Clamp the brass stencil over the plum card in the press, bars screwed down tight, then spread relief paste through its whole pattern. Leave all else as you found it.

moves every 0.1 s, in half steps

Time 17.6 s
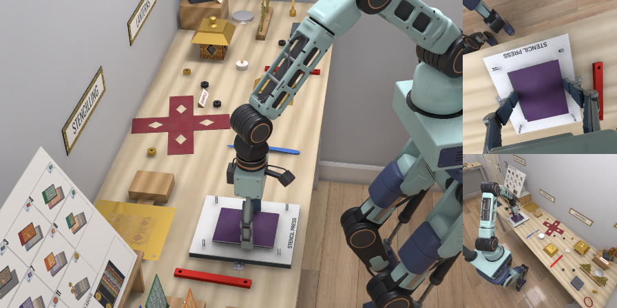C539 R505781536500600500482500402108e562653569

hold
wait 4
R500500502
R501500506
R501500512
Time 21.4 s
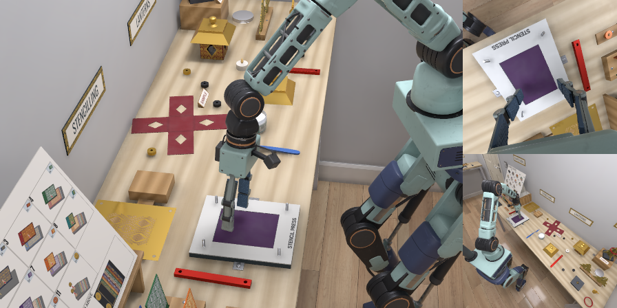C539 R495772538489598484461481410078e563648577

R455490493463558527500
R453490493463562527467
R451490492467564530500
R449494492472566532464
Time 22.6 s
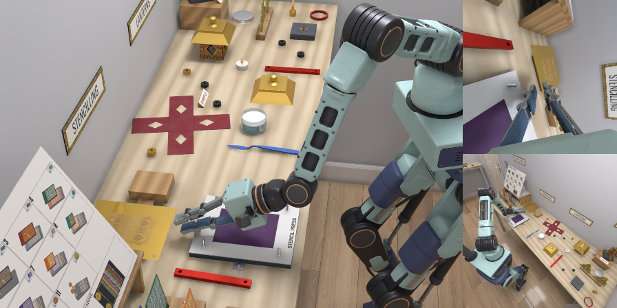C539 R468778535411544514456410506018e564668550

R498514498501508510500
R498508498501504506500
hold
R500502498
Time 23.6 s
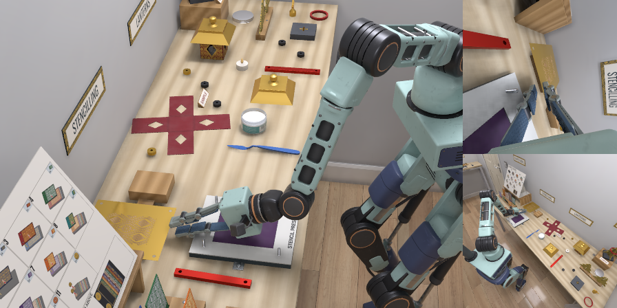C539 R464781536410541516460409507018e562675547

R463504508
R478498505
hold
hold
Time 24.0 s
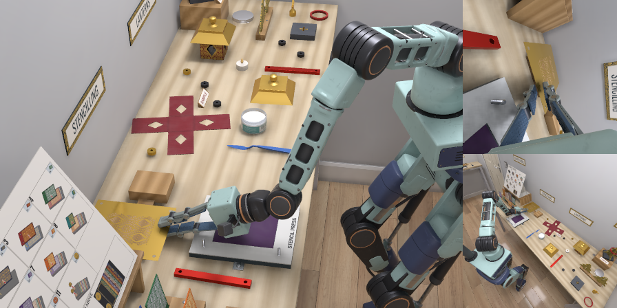C539 R459781537410541516460409507018e559677549

hold
R500500500500502500482
hold
hold
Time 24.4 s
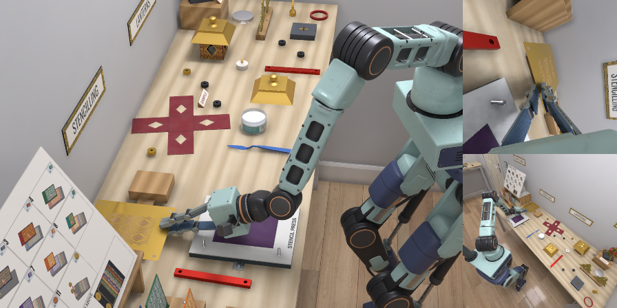C539 R459781537410541517460409508009e559677548

hold
hold
hold
hold
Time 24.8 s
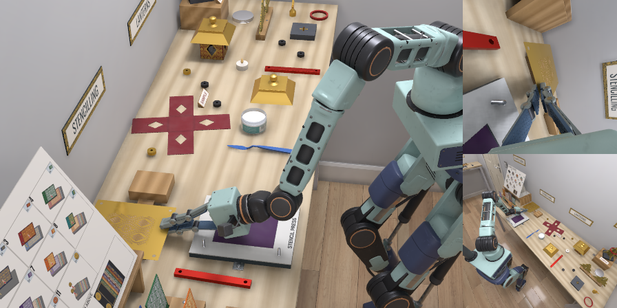C539 R459781537410540517461408507005e560678548

hold
R500496500500500504500
R502486500502500514500
R504478500505500524500
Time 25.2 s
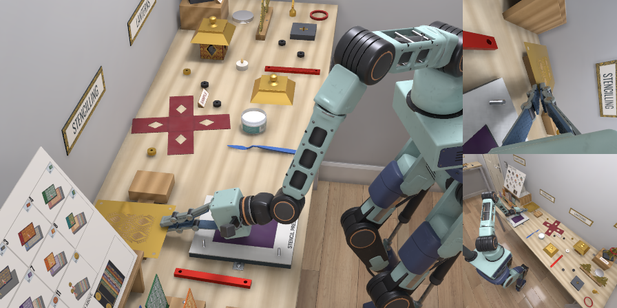C539 R459779537407532517468405506003e560679547

R512472499505500528500
R538474500505500528500
R566480500505500526500
R587488502504500518500
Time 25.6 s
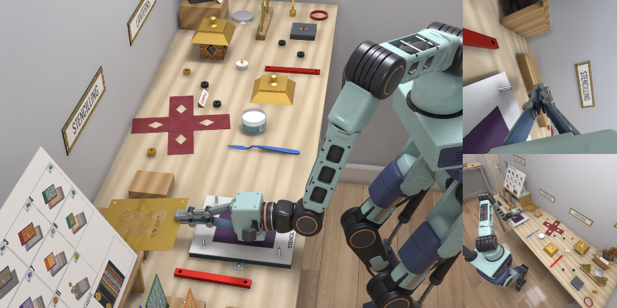C539 R469775537403513518487401502000e565683540

R601492502502500514500
R605492502501502510500e546496466
R603496502501502506500
R603500502500502504500
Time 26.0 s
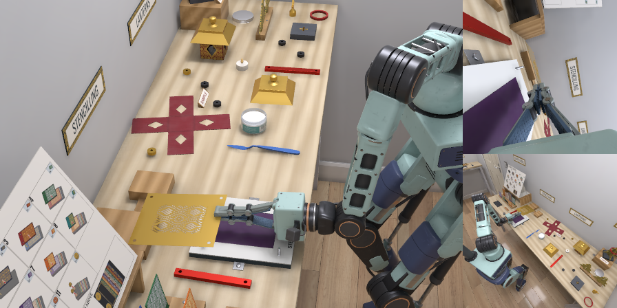C539 R492774538402508518492400502000e574682534

R605504504
R603504502
R601504502
R599504502
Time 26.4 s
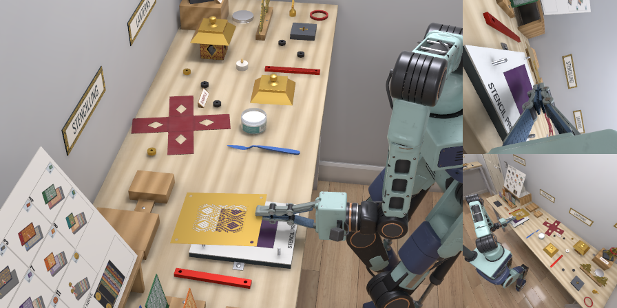C539 R515775539402508518492400502000e583682529

R587502502
R563502501
R536502500
R518500502
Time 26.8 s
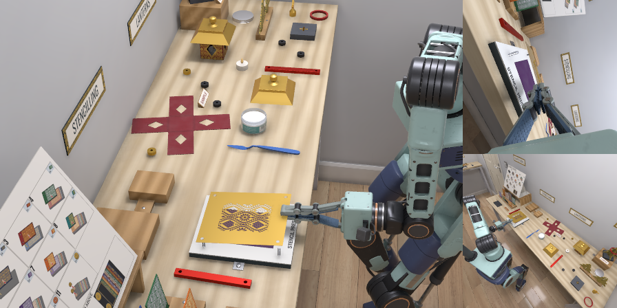C539 R527775539402508518493400502000e589682526

R508500501
R504500500
hold
hold
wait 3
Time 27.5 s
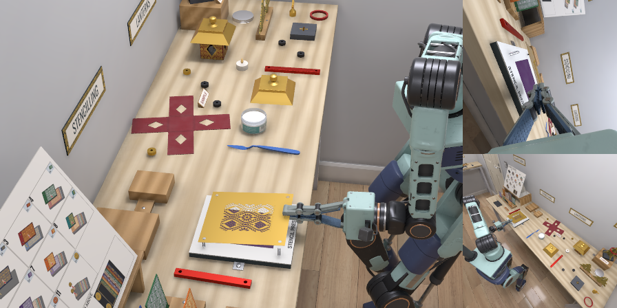C539 R527775539402508518493400502000e590682526

R500500500500500502500
hold
hold
hold
R498500502
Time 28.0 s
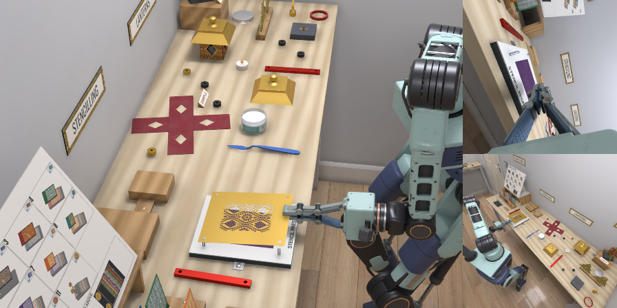C539 R527775539402507518493400501000e590683526

R496500502
hold
hold
R500502502
R500504502
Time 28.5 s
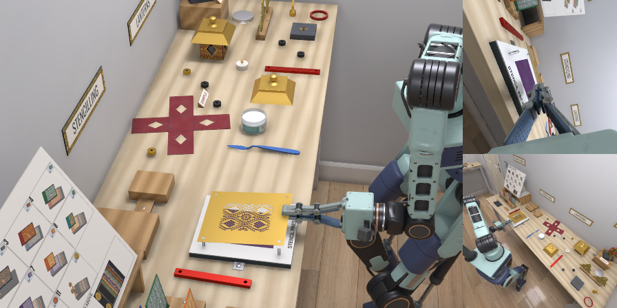C539 R527776540402507518493400501000e589683526

R500506500
R500508498
R500510500
R500512500
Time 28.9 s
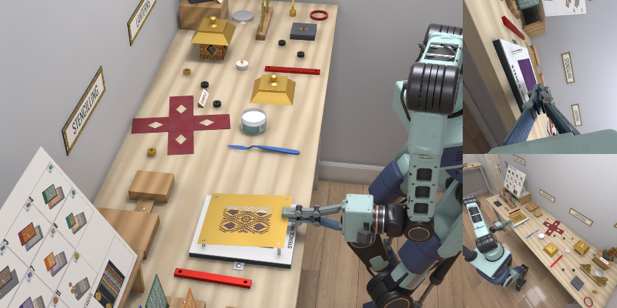C539 R527777540402507519493400501000e589685525

R500512500
R500510500
R500508500
R500508500
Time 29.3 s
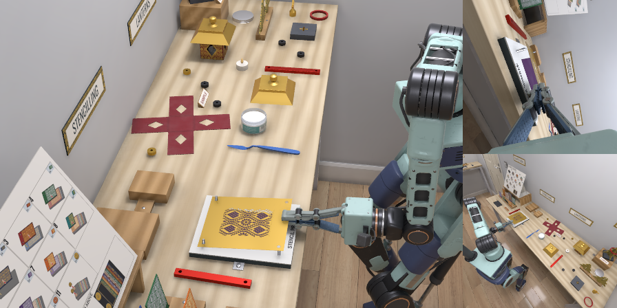C539 R527780540402507519493400502000e589687525

R500508500
R500506500
hold
hold
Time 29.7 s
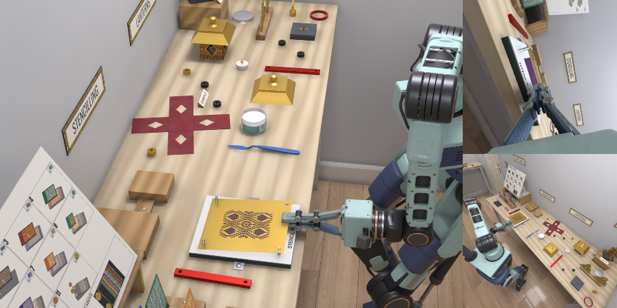C539 R527781540402507519493400501000e589689524

hold
R500498500500500500510
R500496500500500500506
R500494500
R502494500
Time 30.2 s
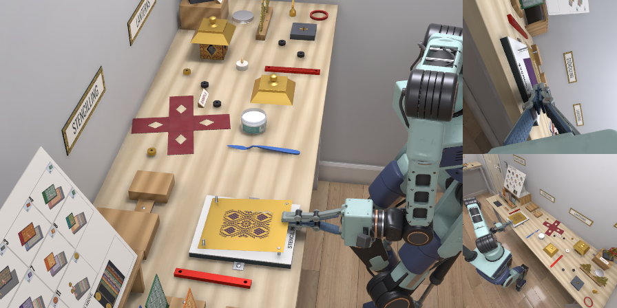C539 R527781540402508519493400502000e589688525

R516496498
R532498494
R539500491
R535500492
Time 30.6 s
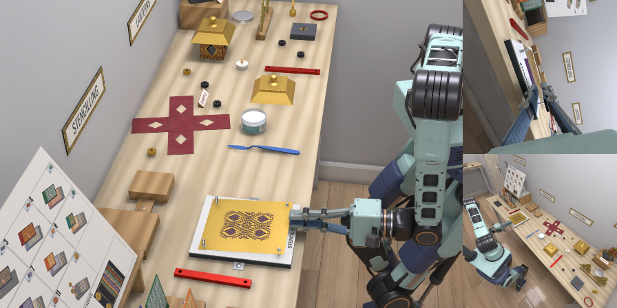C539 R532780538402507518493400501012e592688524

R522500497
R508500499
hold
hold
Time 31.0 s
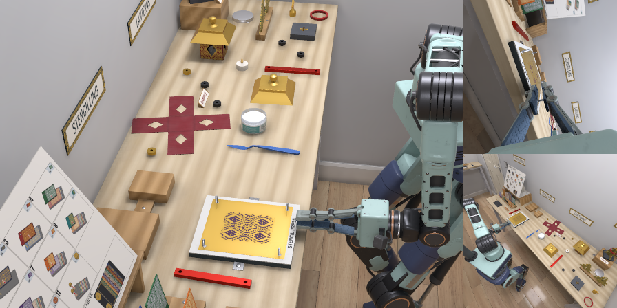C539 R535780538402507518493400501012e593688523

R493482507505496493500
R482462516512494484503
R461454541517496476500
R443456565520500467505
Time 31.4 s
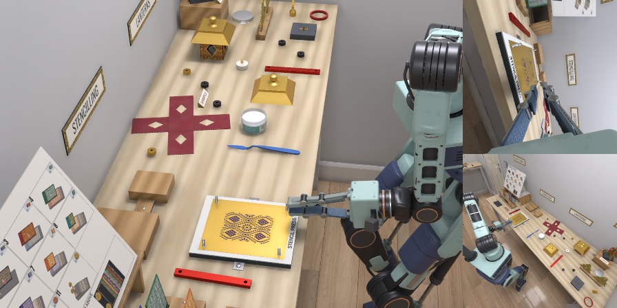C539 R529772544403519517479403491017e590675529

R434464586522504463500
R433472599522506461500
R438480606520504461500
R443484613516504462505
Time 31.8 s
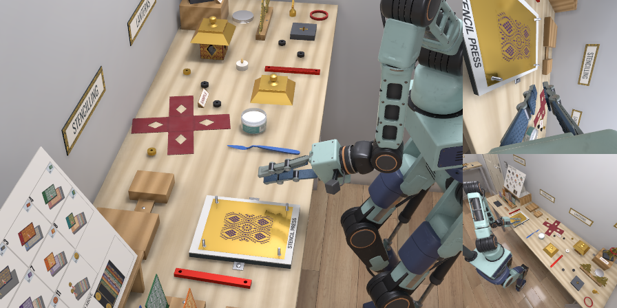C539 R515767566413543525452415477020e580652551

R449490617514502462500
R455492614512498464503
R460494618510496467500
R464494623508494467500
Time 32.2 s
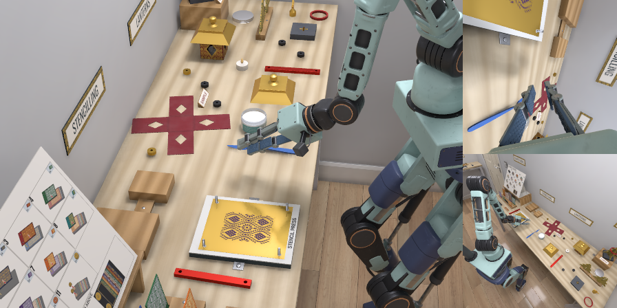C539 R504765592426562528432433469026e578638574

R472496624508490467500
R478496623510488469505
R485498625511484471500
R490500622509480471503
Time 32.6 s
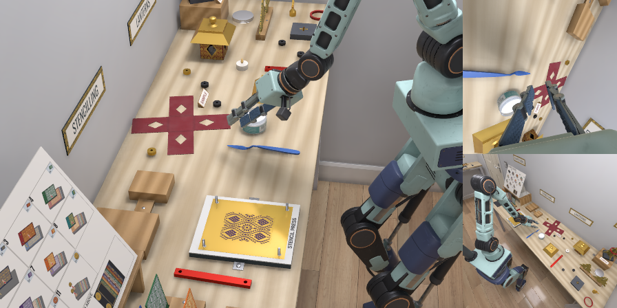C539 R500765615438574526424450459031e579633591

R497500629508474469500
R503500625509472471500
R512502615509472475500
R514502601509472477500
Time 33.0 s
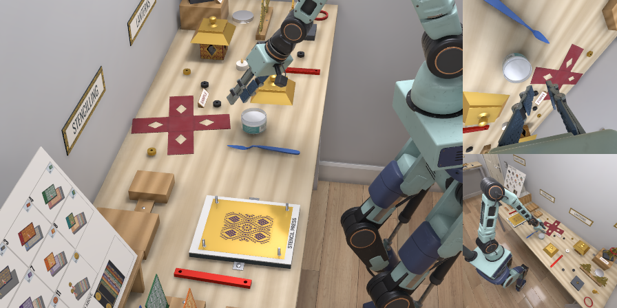C539 R500765644452585519426472438034e579631611

R517502597508472479500
R521502596507472477503
R527502595505472477500e519512576
R534502599505466477500
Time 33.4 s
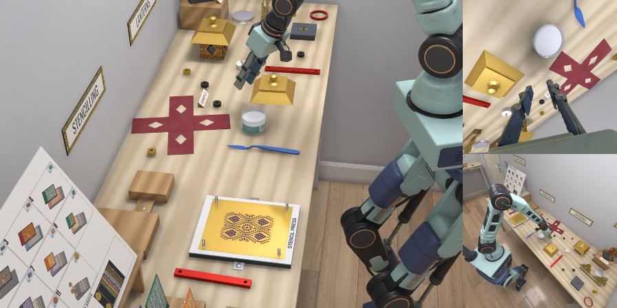C539 R505765664463592514439488422037e582633630

R545504611505460473500
R558506614505458471500
R565506607503460471500
R575508604501462472500
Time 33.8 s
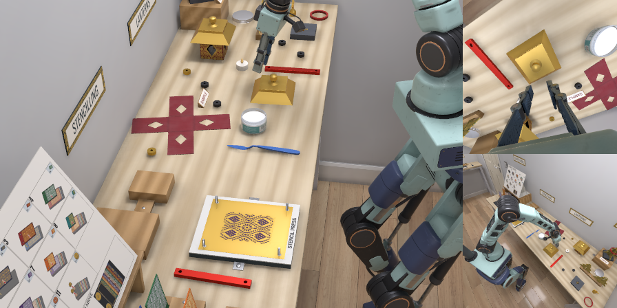C539 R518766689480598507465500406037e586639647

R584510597499466472500
R588512582495472474500
R589514570493480479500
R570518548496490484500
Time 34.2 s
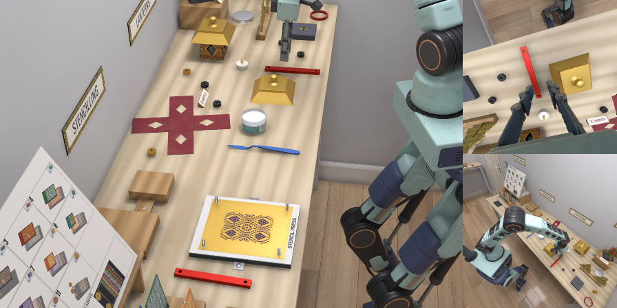C539 R536769706497600501483500401037e590645658

R547518527497498490500
R523512509
R509506505500500498500
hold
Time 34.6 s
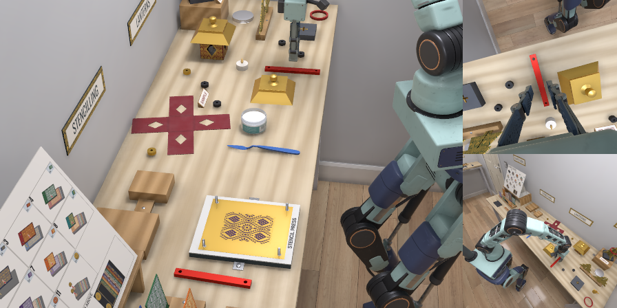C539 R541771709500600500484500401037e591647661

hold
hold
R498516498500502500496
R496534498500502500494
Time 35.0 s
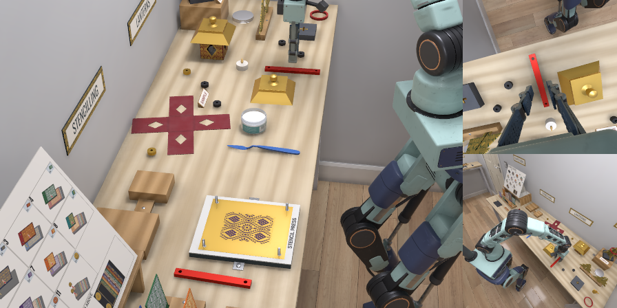C539 R540774708500600500483500401032e590647662

R496548500
R498548500
R498540500
R500530498
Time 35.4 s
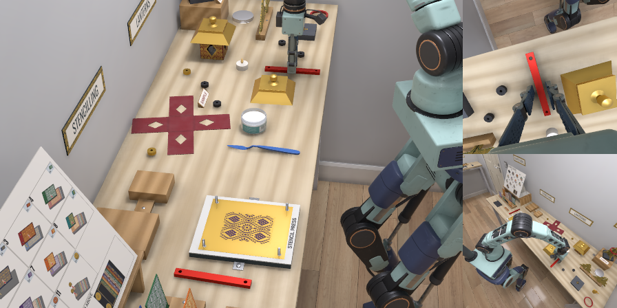C539 R540783709500600500483500401031e587652665

R500514500502500500500
hold
hold
hold
R500500500500500500479
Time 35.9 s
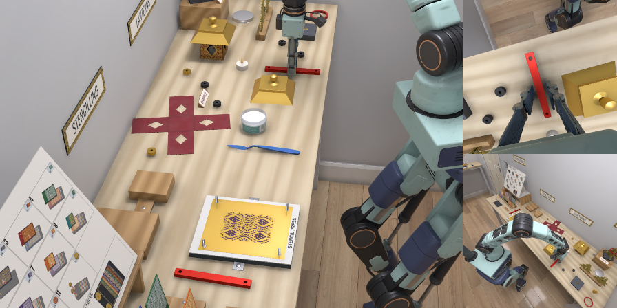C539 R540784708500600500483500401031e586653665

hold
hold
hold
hold
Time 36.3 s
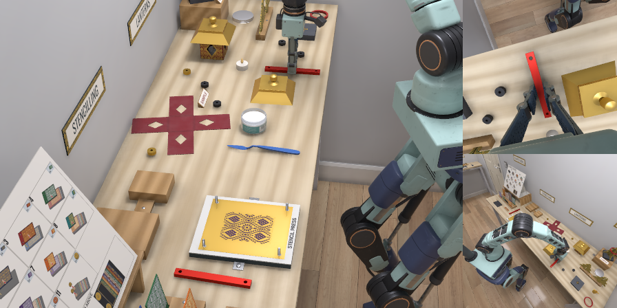C539 R540784708500600500483500401017e586653665

hold
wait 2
R500474498500496500500
R499444492500490500500
R496420468500482500500
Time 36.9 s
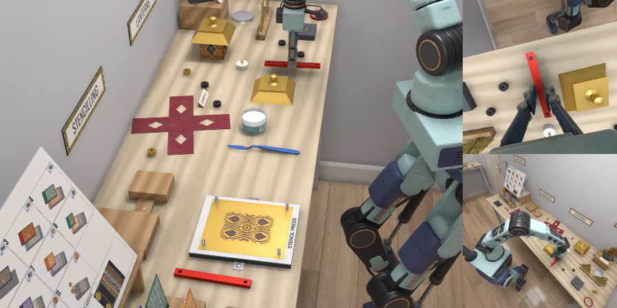C539 R540776707500600501488501401017e588650663

R493412440500474500500
R489426409500470498500e527444438
R486446385498470498500
R485466375498470498500
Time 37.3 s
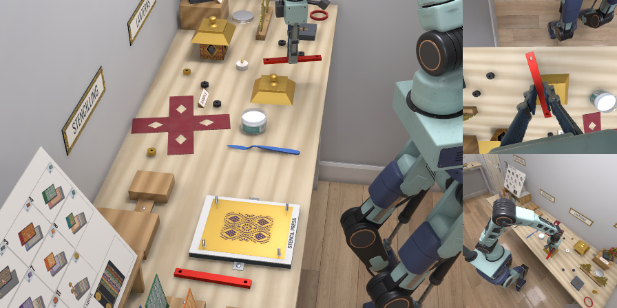C539 R538762686500600501510501401017e594637650

R485478375498470500500
R485486371498468500500
R485490371498468500500
R485494371498470498500
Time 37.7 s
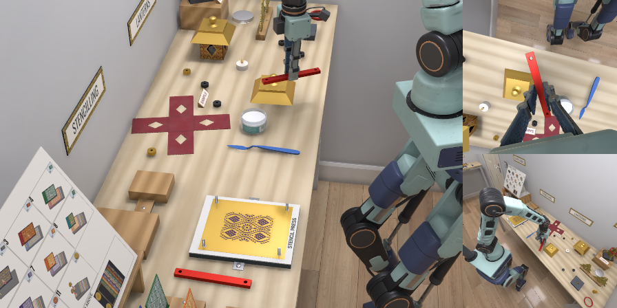C539 R535759658500600501533501406017e596630636

R485496371498470498500
R483498369498470500500
R485500371498470500500
R485504371498470500500e489496475
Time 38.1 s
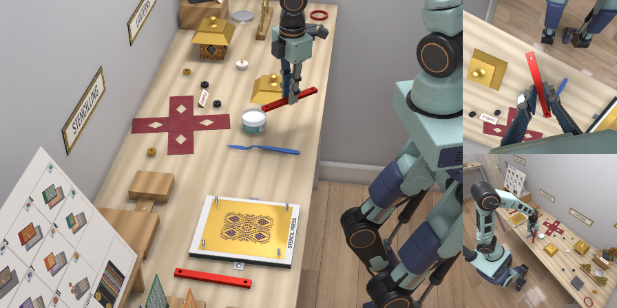C539 R532759630500600501554501416017e595627626

R485504373498470500500
R485504371498470500500
R485506369498470500500
R485506369498468500500
